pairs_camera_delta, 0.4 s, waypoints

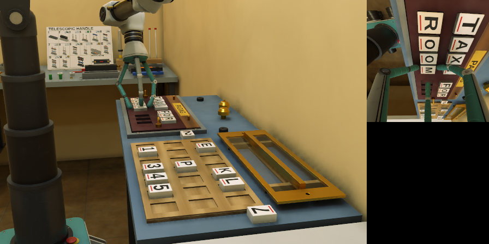R -139 -57 1305, 11 99 -11, 94 -14 -30, 55, tips 0 -35 199, 29 18 200, -29 17 199. Base. Camera 360, 0 -96 -29

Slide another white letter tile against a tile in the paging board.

position x=+8 y=-21 z=-22 rotation rx=+0.0 ry=+0.2 rz=+0.1 grip=-5 thumb thumb_x=+0 thumb_y=+2 thumb_z=+1 index index_x=-4 index_y=-3 index_z=+0 middle middle_x=+3 middle_y=-2 middle_z=+1 | base forward=+0 left=+0 turn_left=+0.0
